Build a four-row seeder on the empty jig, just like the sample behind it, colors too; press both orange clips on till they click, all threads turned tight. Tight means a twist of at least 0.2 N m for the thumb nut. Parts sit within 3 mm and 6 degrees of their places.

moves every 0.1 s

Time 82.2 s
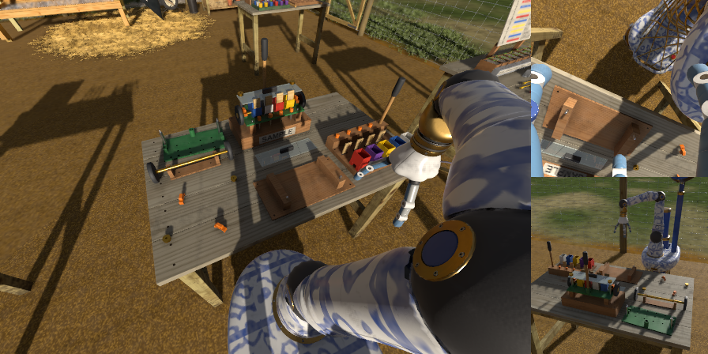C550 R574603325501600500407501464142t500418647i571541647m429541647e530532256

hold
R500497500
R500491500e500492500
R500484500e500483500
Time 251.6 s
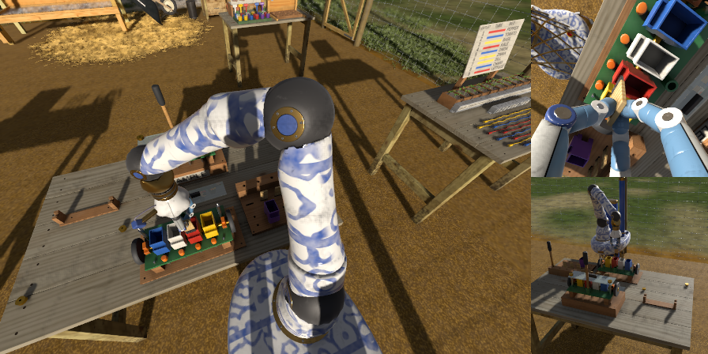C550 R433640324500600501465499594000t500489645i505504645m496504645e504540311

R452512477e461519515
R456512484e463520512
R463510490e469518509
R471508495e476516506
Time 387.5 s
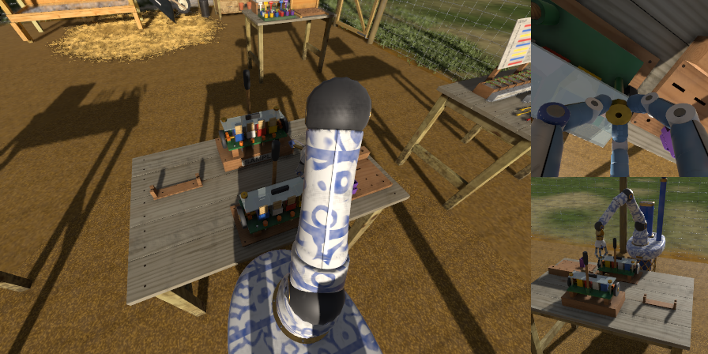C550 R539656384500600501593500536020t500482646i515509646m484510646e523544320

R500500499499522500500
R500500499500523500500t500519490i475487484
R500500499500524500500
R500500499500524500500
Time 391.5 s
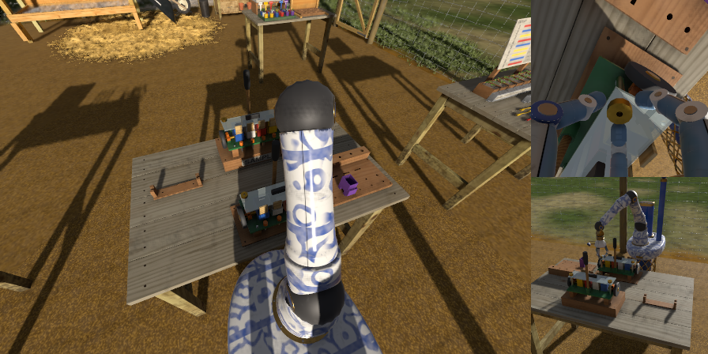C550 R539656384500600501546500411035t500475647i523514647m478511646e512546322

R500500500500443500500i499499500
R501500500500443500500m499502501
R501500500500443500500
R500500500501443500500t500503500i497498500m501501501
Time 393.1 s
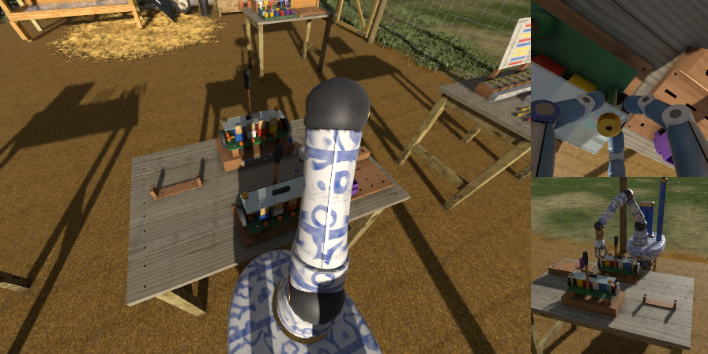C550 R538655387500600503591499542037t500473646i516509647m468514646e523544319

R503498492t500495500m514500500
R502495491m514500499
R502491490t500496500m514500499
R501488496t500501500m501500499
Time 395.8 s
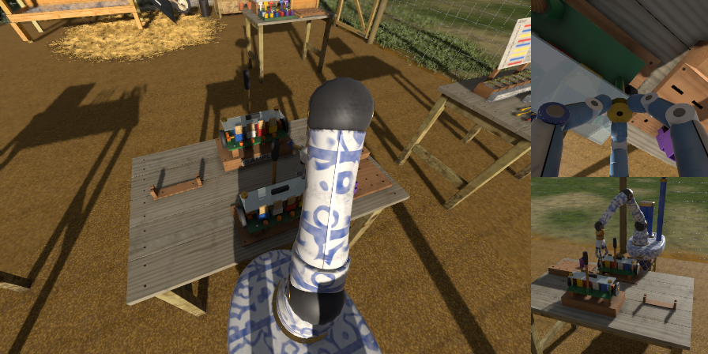C550 R539655384500600500589500545020t500482646i515509646m484509646e524544320

R502499500500509500500t500519490
R501499500501518500500
R501499500501523499500m522487485
R501499500500525500500
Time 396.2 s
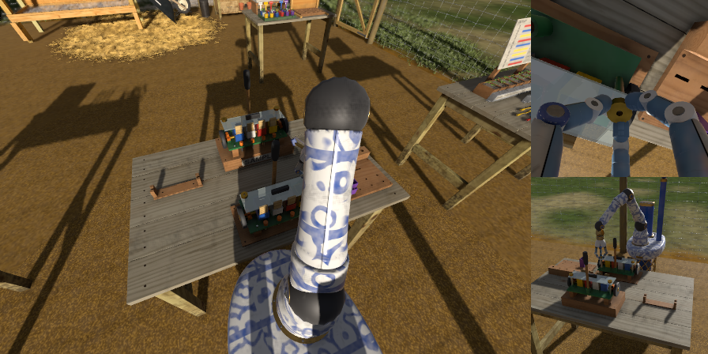C550 R539656384501600501598499521019t500482646i516505646m486511646e522544320

R501499500500525500500i473490484m521485486
R501499500500524500500t500513494i479496490m513487491
R501499499500524500500t500514493i478497489m513486490
R501499499500524500500t500516492i475496488m516483489
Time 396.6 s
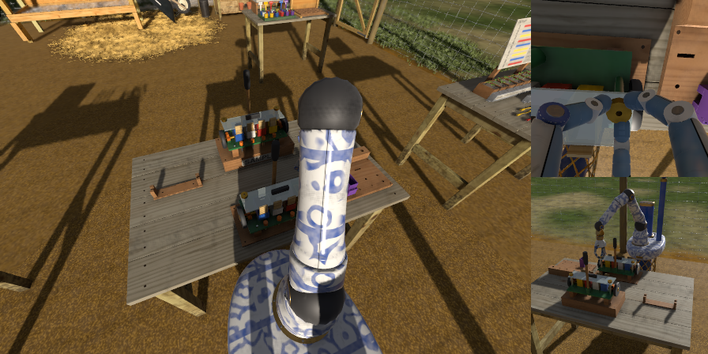C550 R539656384500600501599500486019t500482646i517504646m486511645e520544320

R501499499500524500500t500518490i473495485m518482486
R501499499500524500500t500519490i472495484m519481486
R500499499500524500500i471496484
R500499499500523500500m518480485
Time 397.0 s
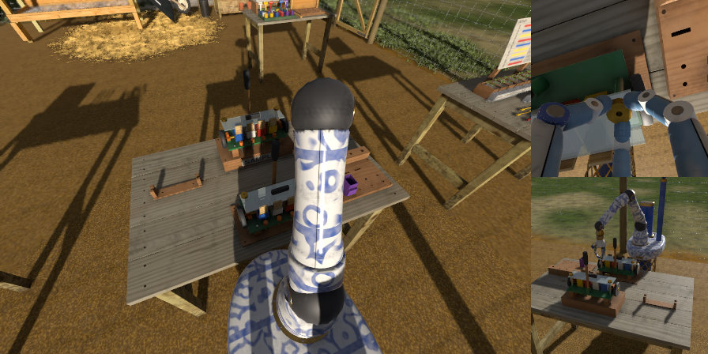C550 R539656384500600501588500453019t500483646i516504646m486512645e517545321

R501499499499518500500
R501499499499512500500i470498484m517478485
R500499499500509500500
R500499499500509500500i470500484m517477485
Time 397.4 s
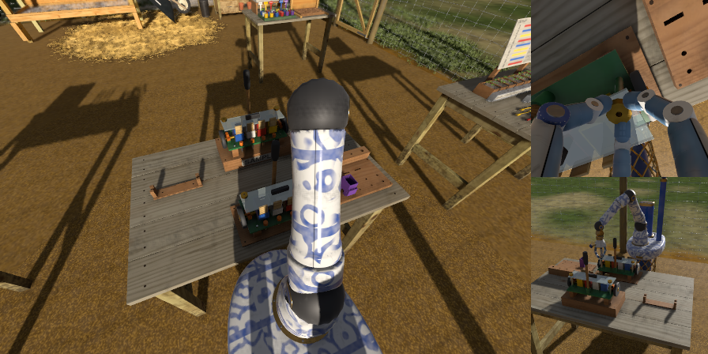C550 R539656384500600501579500439019t500483646i516504646m486512645e516545321

R500499499500509500500
R500500500500498500500t501518490i470501484m516476485
hold
Rt501518490i470502484m516475484
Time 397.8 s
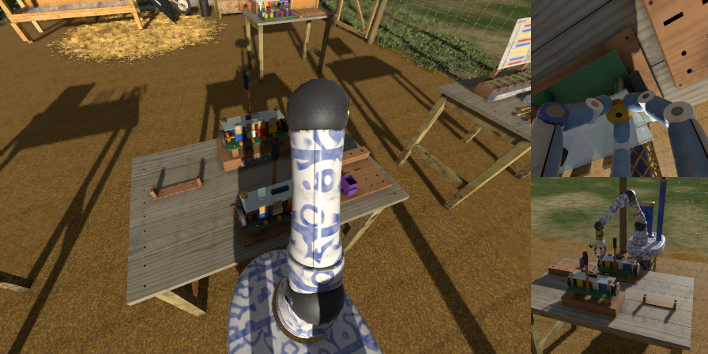C550 R539656384500600501579500439019t500483645i515505646m485512646e516545322

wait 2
Rt501513494i479497489m513481490
Rt500504499i494500498m504494498
Rt500499500i500501500m499500500
Rt500499500i501502500m499501500
R500501499t500498499i501502500m498500500
R500499499i501502500m498500500
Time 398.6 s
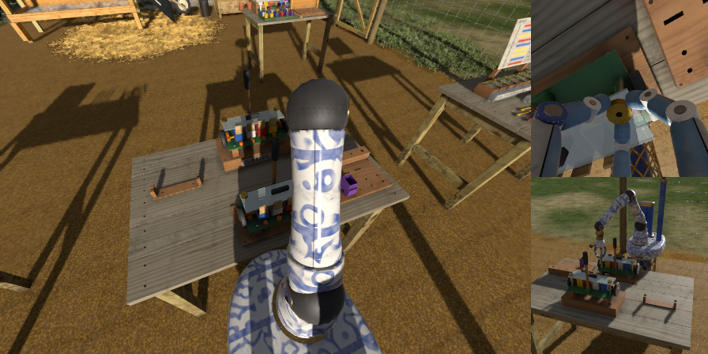C550 R539656384500600501579500439024t500480646i518505646m483513646e516545322

R500490499t500494500i505506500m495502500
R501479498t500497500i503506500m497500500
R504470489t500492501i507508500m492503500
R508467479t500488500i510508500m489504500
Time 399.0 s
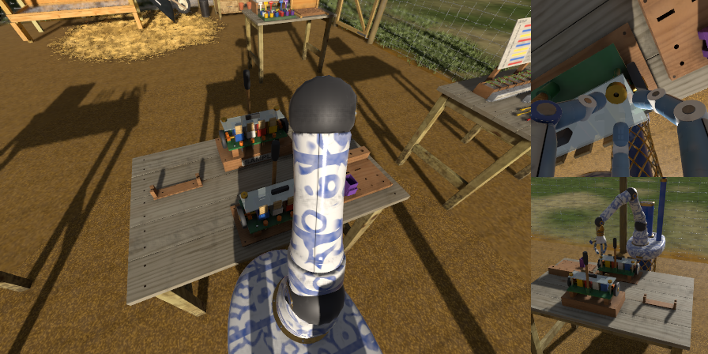C550 R540646381500600501579501439037t500474646i523512646m478514646e516542316

R511467469t500486500i511508500m488506500
R513469464t500490500m491504500
R513474464
R512479468
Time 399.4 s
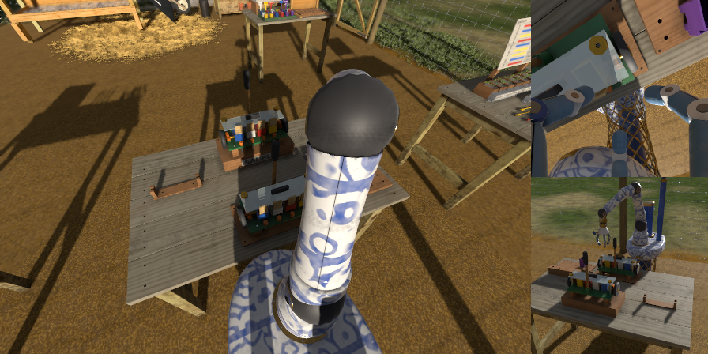C550 R545635369500600502579501439059t500462646i532519646m468519646e519534300

R509485476
R507489482
R504494490
hold
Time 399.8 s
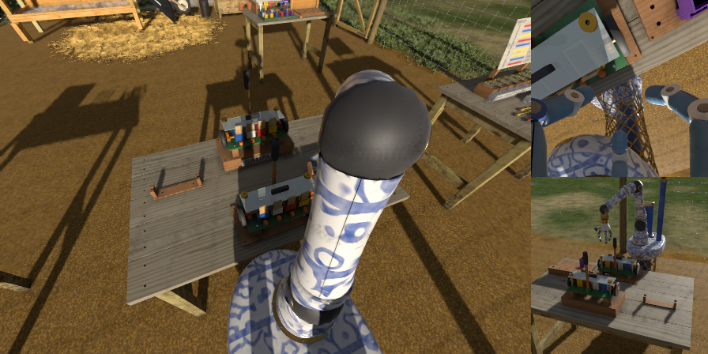C550 R548630361500600501579501439060t500462646i533519646m467519646e521532292

hold
hold
hold
hold
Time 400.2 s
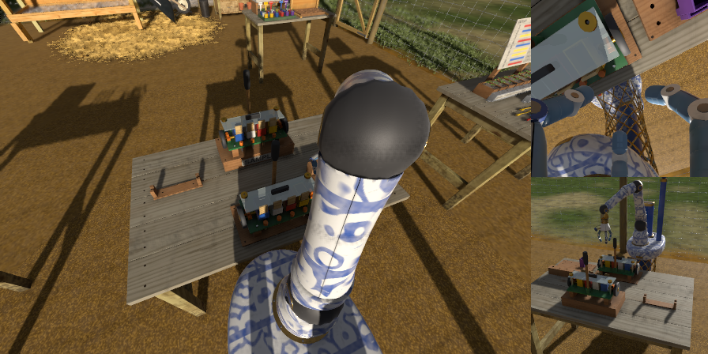C550 R548631361500600501579500438060t500462646i533519646m467519646e521532292

hold
hold
hold
hold
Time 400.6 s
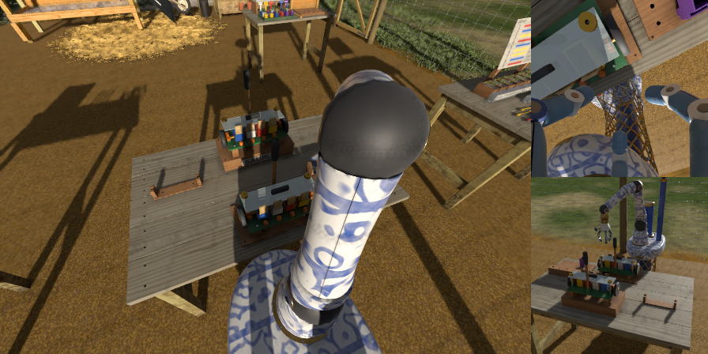C550 R548631361500600501579500439060t500462646i533519646m467519646e521532292

done
